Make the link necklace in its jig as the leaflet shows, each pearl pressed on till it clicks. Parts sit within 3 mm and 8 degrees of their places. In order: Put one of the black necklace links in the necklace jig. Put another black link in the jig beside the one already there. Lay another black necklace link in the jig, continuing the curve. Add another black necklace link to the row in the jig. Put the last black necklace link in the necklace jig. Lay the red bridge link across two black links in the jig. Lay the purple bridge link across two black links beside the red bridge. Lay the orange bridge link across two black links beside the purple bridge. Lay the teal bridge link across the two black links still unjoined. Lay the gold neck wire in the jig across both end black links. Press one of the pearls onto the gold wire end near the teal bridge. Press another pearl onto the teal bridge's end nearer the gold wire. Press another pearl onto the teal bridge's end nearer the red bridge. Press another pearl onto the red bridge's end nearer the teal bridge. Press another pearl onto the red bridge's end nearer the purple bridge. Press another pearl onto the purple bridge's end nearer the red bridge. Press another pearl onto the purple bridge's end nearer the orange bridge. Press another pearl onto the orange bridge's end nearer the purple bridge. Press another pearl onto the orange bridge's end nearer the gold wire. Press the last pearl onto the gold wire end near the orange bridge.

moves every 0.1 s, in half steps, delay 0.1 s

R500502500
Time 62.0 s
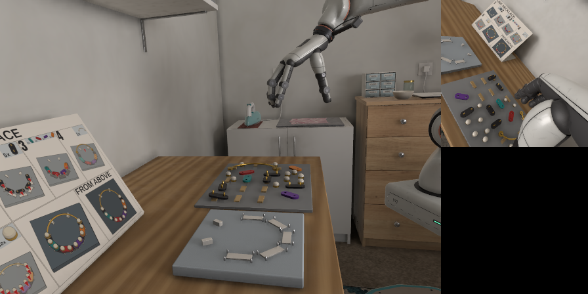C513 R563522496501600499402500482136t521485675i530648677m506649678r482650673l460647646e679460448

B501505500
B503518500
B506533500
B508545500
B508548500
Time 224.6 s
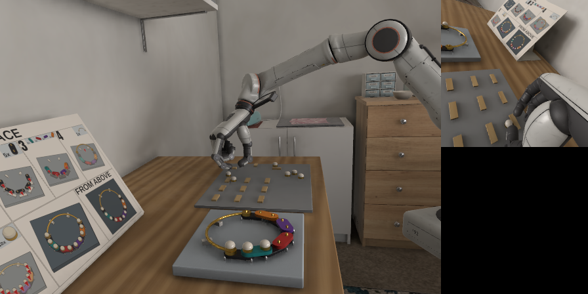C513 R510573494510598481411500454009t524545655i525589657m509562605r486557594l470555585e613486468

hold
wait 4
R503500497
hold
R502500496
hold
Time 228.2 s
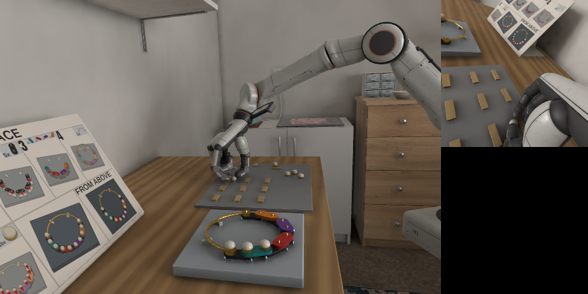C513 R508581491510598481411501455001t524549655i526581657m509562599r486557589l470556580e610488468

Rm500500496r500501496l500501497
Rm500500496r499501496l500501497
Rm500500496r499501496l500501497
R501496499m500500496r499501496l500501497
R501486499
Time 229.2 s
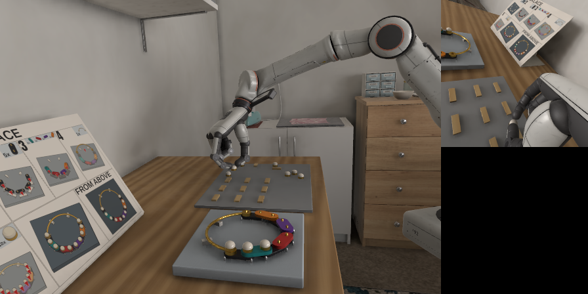C513 R508569484510598482413500451002t524549655i526581657m509564589r486560580l469559572e613485465

R520486372499474499500
R522498365499474499500
R523502361499472499500
R522500362500472500500
R522500362497472500500
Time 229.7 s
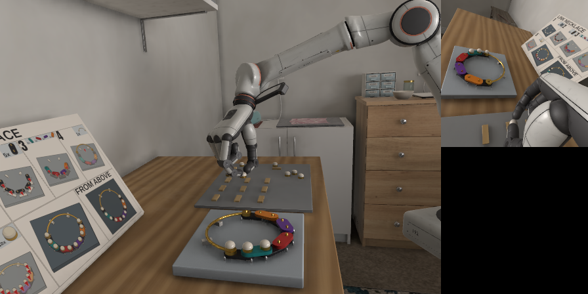C513 R514566449515598486428501431002t524549655i526581657m509564589r485561579l469559572e618478453

R522502365497472500500
R523502364497472500500
R522502362497472500500
R522500365497474500500
R522502362497474500500
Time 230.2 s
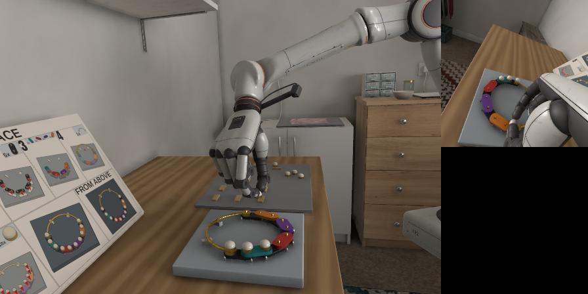C513 R519566413518598490448501414002t524549655i526581657m509564589r485561579l469559572e619476442

R522500368497474500500
R518508382497476500500
R515518410497482500500
R509524445496490501500
R504522475496496501500
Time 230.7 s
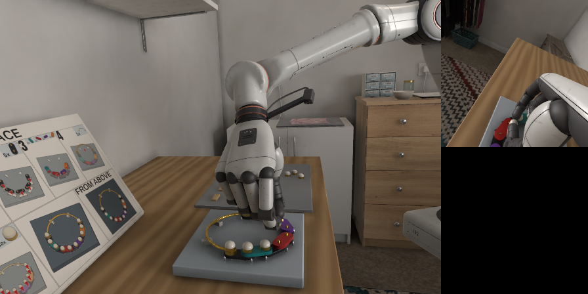C513 R523568382520598495468501405002t524549655i526581657m509564589r485561579l469559572e615478432

R502516496
hold
hold
hold
hold
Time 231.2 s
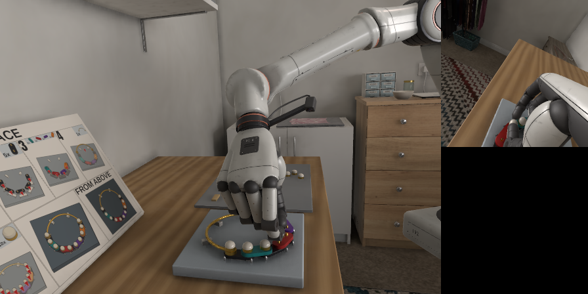C513 R524570381520598493468500405002t524549655i526581657m509564589r485561579l469559572e614479431

hold
R501502504
hold
hold
R501500501i502491496
hold
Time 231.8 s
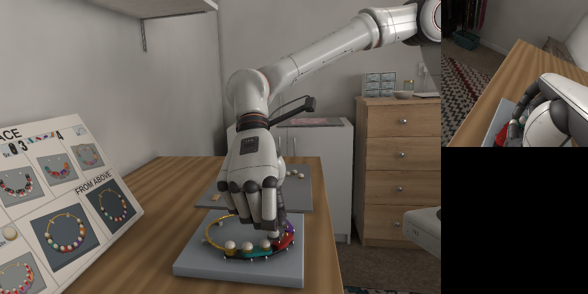C513 R524570381520598493468500405002t524549655i526581657m509564589r485561579l469559572e614479431

hold
R500504500
R500508500
R501510499
R503508500
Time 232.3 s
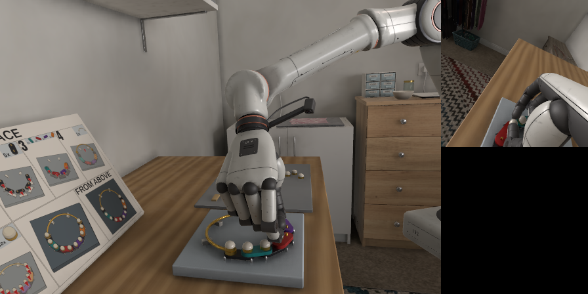C513 R523571381520598493468500405002t524550655i526582658m509564589r485561579l469559572e614479431

R501508501
R501510501
R501512501
R501514501
R501518501
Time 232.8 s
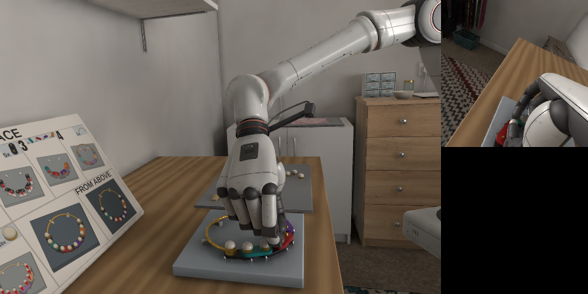C513 R523573381520598493468500405002t525550654i526582657m509564589r485561579l469559572e613480431

R501522501
R503524500501498499500
Ri501490495
R503516503
R503508503
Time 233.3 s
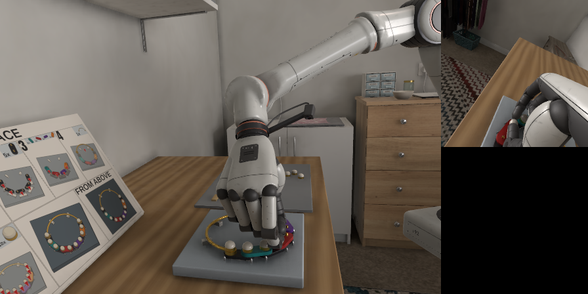C513 R523574381520598493469500405003t525549654i526581656m509564589r485561579l469559572e613480431

R503506503
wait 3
Rt501510496
R501504501t501505498i501495498
R501500501t500499500i500500501
Ri500501500
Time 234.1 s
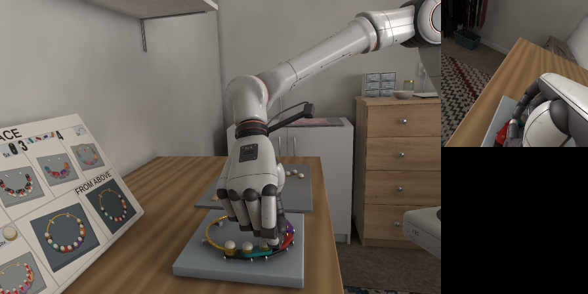C513 R523574381520598494469500405002t525549654i526581657m509564589r485561579l469559572e613480431

R501498501t500498500i500502500
R503490503t500497500i500503500
R503478506500502500500t500496500i499506500m500498506r500498505l501498505
R502466526500504500500t500498500m500499508l500498504
R501462551500506500500m500500508r500498509l501498508
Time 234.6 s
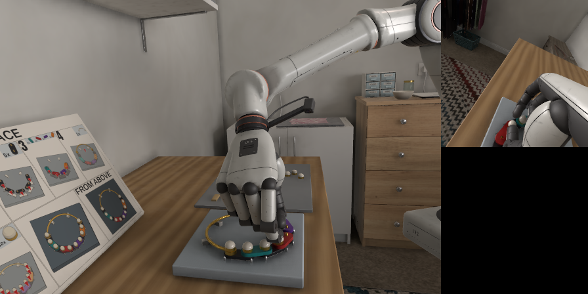C513 R523570382520598494468500405008t524545654i525587657m509562593r485559583l469558575e614479431

R503474585500512500500m500500509l501499505
R506492609500514500500m500499507r500501505l501500502
R510500625500514500500m500499505r500500503l500500502
R512502631501516499500m500500503l500500502
R519504638501516499500r500499502l500500502
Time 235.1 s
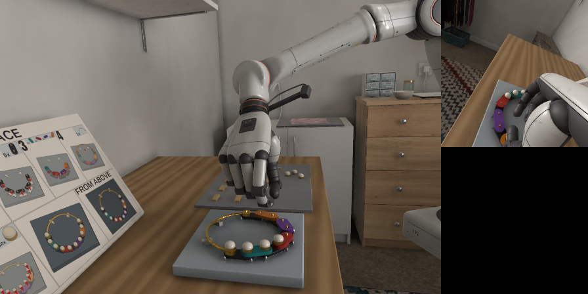C513 R525565408518598490457499410009t524545654i525589657m509561604r486559591l469556581e621476439

R525504641501514499500r500499502l501500502
R533502641501514499500
R540502643503514497500l501499502
R550502645503514497500
R557504644503516497500
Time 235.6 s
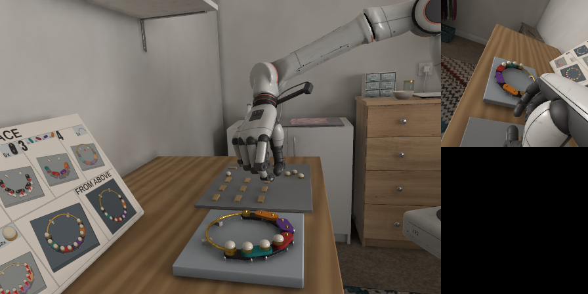C513 R533565445516598487444499417009t524545654i525589657m509562605r486557594l470555584e628473448

R568504641503516497500
R579504637503514497500
R585508626503514497500
R584516611502514496500
R568530579502510496500
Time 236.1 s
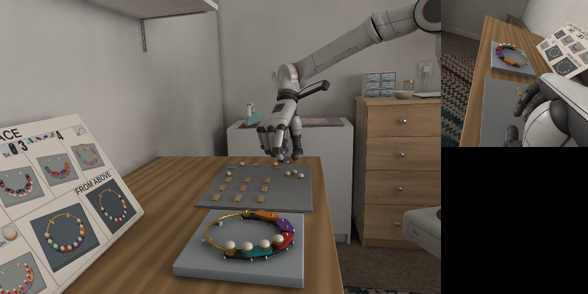C513 R553566481513598485432498427009t524545654i525589657m509562605r486557594l470555585e636472455

R548542551
R525536524504500496500
R508524506
hold
R499506499501500499500
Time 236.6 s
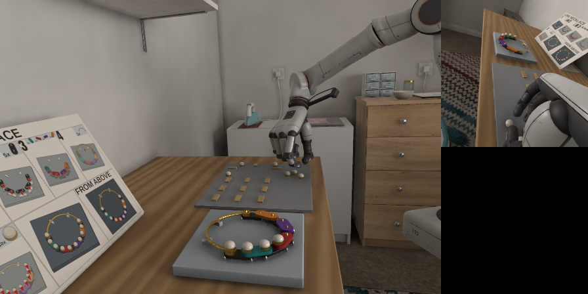C513 R561573490515598485429500429009t524545654i525589657m509562605r486557594l470555585e637473459

R500502500
hold
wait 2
R500502497
R502502496
hold
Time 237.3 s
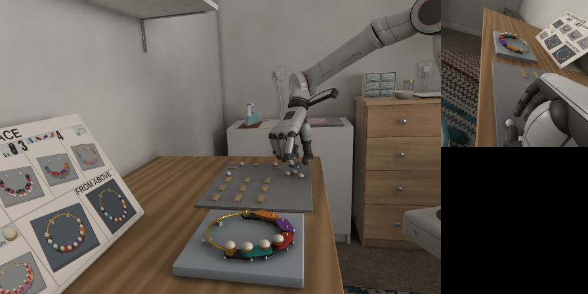C513 R561574490515598485429500429009t524545654i525589657m509562605r486557594l470555585e637473459

hold
hold
R497508494
R496514490
R495518486
R495518486
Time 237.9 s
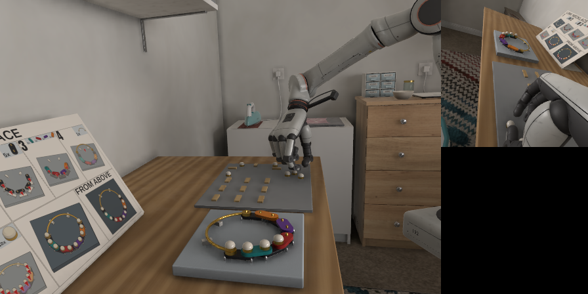C513 R561575489515598485429500429009t524545654i525589657m509562605r486557594l470555585e637473459

R496520490
R500522497
R500518500
R500512500
hold
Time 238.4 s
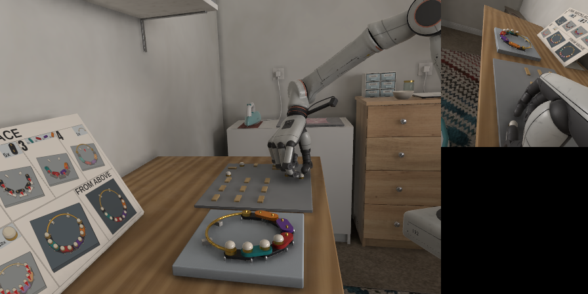C513 R560580487515598485429500429009t524545654i525589657m509562605r486557594l470555585e635473459

hold
hold
Rt500505501i501494500
hold
Rt500504500i501494499
Rt500503500i501494500
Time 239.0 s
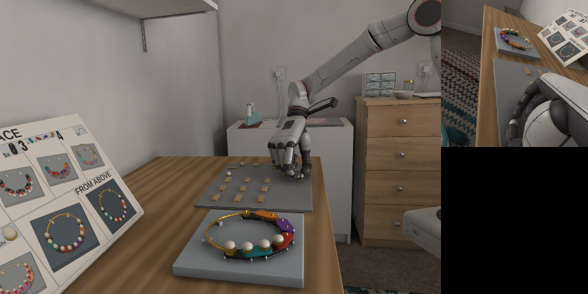C513 R560580487515598485429500429002t525549655i526583657m509562605r486557594l470555585e635473459

Ri500495500
Rt500500499i500498499
Rt501504496i501496496m500500497r500500497l500501497
Rt501508495i501493495m500499495r500500496l501501496
R501502499t501509496i501492496r500500496l501501496
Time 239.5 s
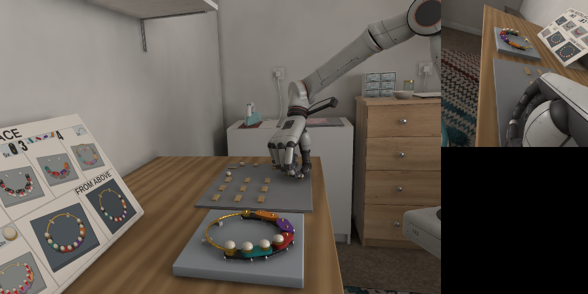C513 R560580487515598485429500429001t525549654i526581656m509562603r486557592l469556583e635473459

Rt501510496i502491496m500500495r500500496l501501496
Rm500500495r500500496
Rm500500496r500501496l501501497
Rt501510496i501490495m500500496r500501496l500501497
R501496499m500500496r500501496l500501497
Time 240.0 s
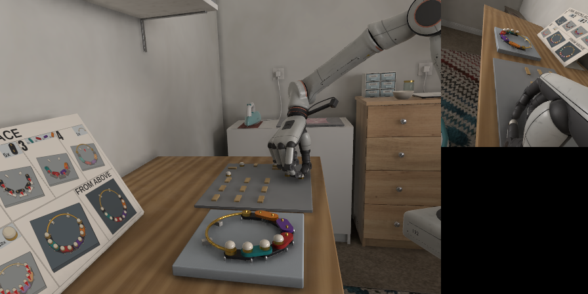C513 R560580487515598485429500429000t524549654i527581657m509561596r486558585l470558577e635473459

R501488499m500500496r500501496l500501497
R496472496m500501497r500501497l500501497
R489450488499498501500
R474440467500492500500t502511495m500502498r499502498
R454448436500484500500
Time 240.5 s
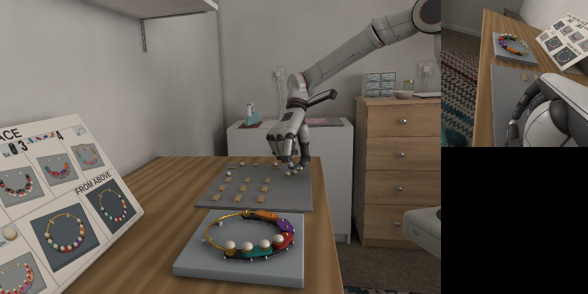C513 R558572486514598485430499428001t524549655i526581657m509562590r486559581l469559573e637472457

R434466406500478500500
R429486386499474499500
R432498372499474499500
R437502365499474501500
R446502362497474503500
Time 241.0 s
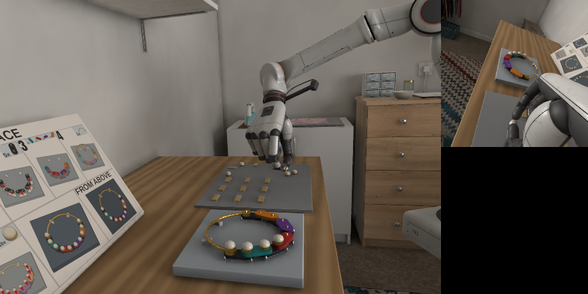C513 R541566458519598490448502415002t524549655i526581657m509564589r485560580l469559572e630473452

R456502358497474503500
R464502359497474503500
R474502363497474503500
R481502365497474503500
R488502367497474503500
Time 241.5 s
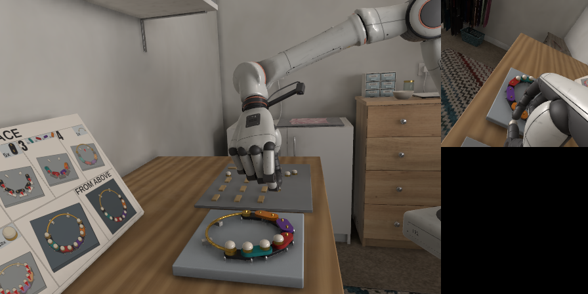C513 R530566421521598495471502404002t524549655i526581657m509564589r485560580l469559572e620476444

R492502371497474503500
R497502380496476501500
R501508398496480501500
R503520429497484503500
R502526458497490503500
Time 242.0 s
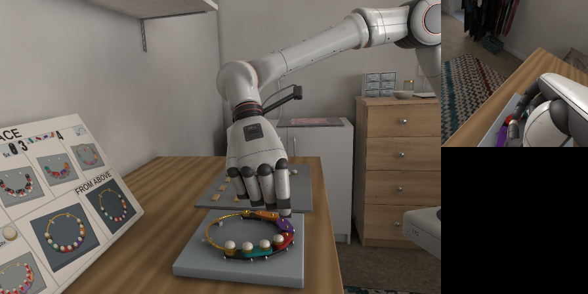C513 R528567390521598500493501400002t524549655i526581657m509564589r485560580l469559572e612480434

R501522483
R502516496497500500500
hold
hold
hold
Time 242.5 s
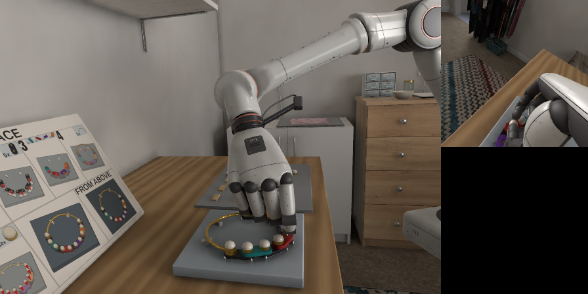C513 R528571386521598500496500400002t524549655i526581657m509564589r485560580l469559572e609482432

hold
hold
hold
R501500504
hold
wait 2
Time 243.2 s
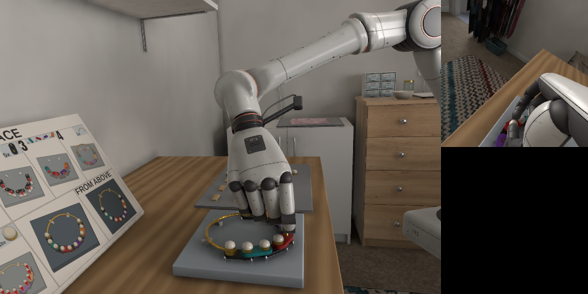C513 R528570387521598499496500400002t524549655i526581657m509564589r485560580l469559572e609482432

R503504500
R503508500
R503510500
R503508500
R503508500
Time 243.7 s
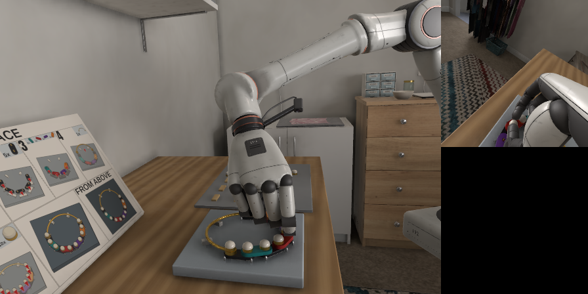C513 R528572387521598499496500400002t524549655i526581657m509564589r485560580l469559572e609482432

R503510500t503511495i502491496r500501499
R503512500
R501512501
R503518500
R504524502
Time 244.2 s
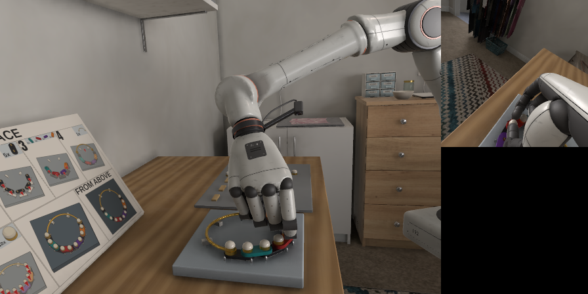C513 R528573387521598499496500400002t525549655i526581657m509564589r486561579l469559572e609482432

R504526502
Rt501511496
R504516502
R504508502
R504506502
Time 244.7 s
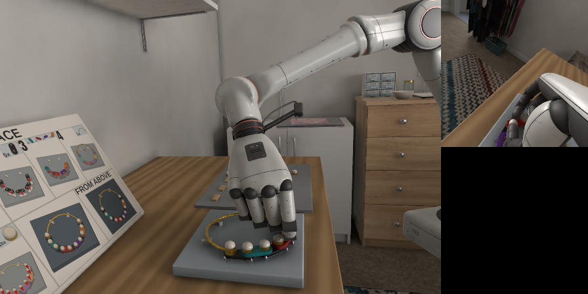C513 R528574387520598499496500400002t525548654i526581656m509564589r486561579l469559572e609482432

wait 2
Rt501510496
R503504500t500505498i500496498
R503500500t500499500i500501500
hold
R503498500t500498500i500502500
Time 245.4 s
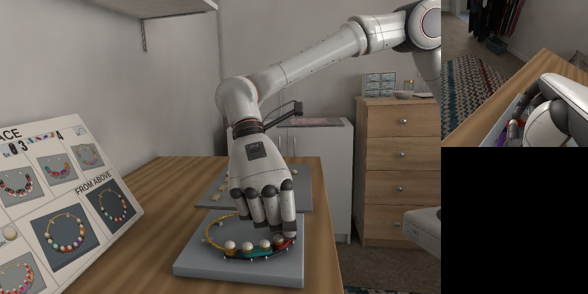C513 R528573387521598499496500400002t524548654i526581657m509564589r486561579l469559572e609482432

R503490503t500497500i500503500
R501480507t500496500i499507500m500499505r500498503l501498503
R498470527500508500500t500498500m500498510r500499505l500498505
R491464552500516500500i499503500m500498510r500496507l501496506
R486474587500526500500t500501500m499500508r500498508l501498507
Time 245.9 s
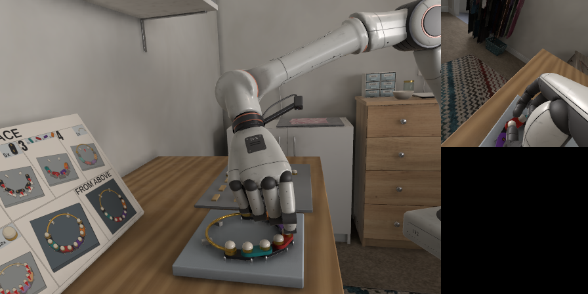C513 R528569389521598499494500400009t524544654i526588657m509562595r486559583l469557575e611481433

R480488614500534500500m499500506r500499506
R477498628500536500500m500500503r500501505l500501504
R477500628500538500500m500500503r500500503l501500502
R478504629500538500500r500500503l501500502
R480502628500538500500
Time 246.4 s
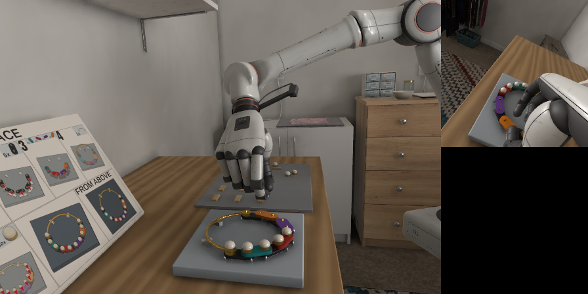C513 R522565418519598492464499407008t524545654i525588657m509561604r486557592l470555583e616478443

R477502631503538500500l500500501
R477502631503538500500
R477502628503538500500
R478502629503540500500
R478502632504540502500
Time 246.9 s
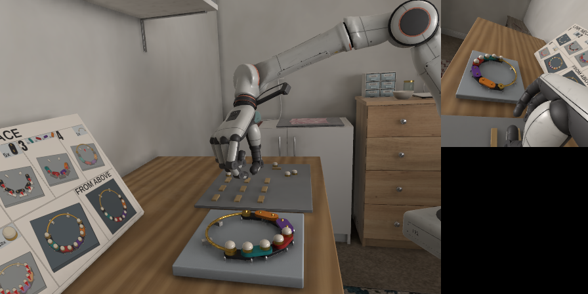C513 R516566452516598485433499425008t524545654i525588657m509561605r486557594l470555585e617479453

R478502629503538503500
R477502628503538503500
R477502628503538500500
R479508621503536500500
R480516614503536503500
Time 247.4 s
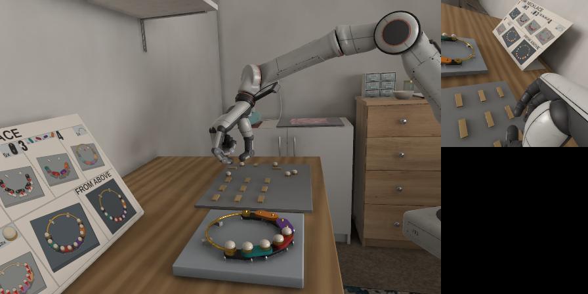C513 R510566487510597480411500454008t524545654i525588657m509561605r486557594l470555585e615483465

R486530582503526503500
R491538552504516502500
R495532521504508502500
R498520504
R500508497
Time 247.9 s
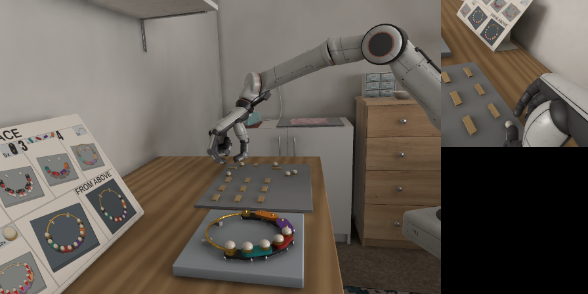C513 R506573507506598479403500474008t524545654i525588657m509561605r486557594l470555585e613488472

hold
hold
hold
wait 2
R503500494
hold
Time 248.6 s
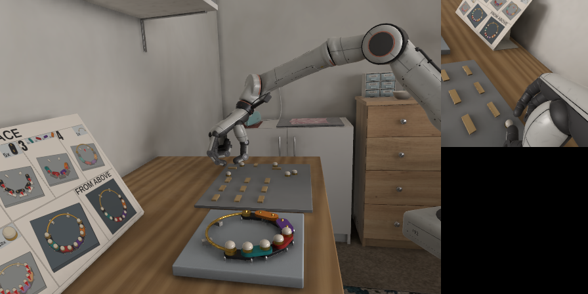C513 R506574507505598480403500474008t524545654i525588657m509561605r486557594l470555585e613488472

hold
hold
R497508497
R495514494
R490518490499500499500
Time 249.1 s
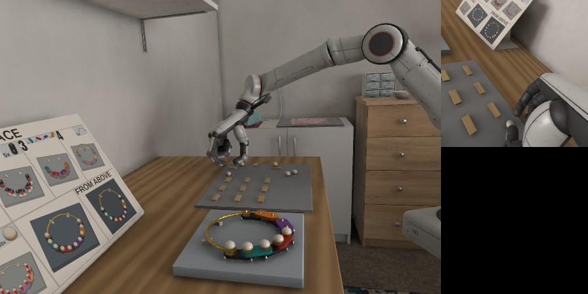C513 R506575506505598480403500474008t524545654i525588657m509561605r486557594l470555585e613488472

R489518491
R493520493
R500520497
R501516499
R503512500
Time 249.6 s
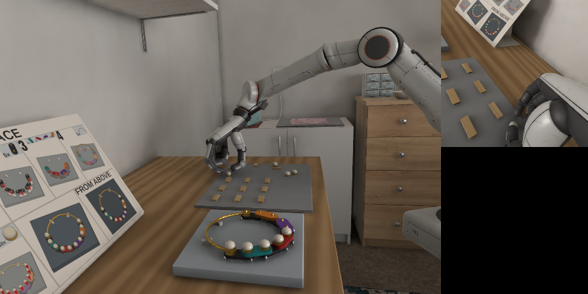C513 R504580505506598479403501474008t524545654i525588657m509561605r486557594l470555585e610490473

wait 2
R501500499
hold
Rt500502500i500497500
Rt500505500i500495500
Ri500495500
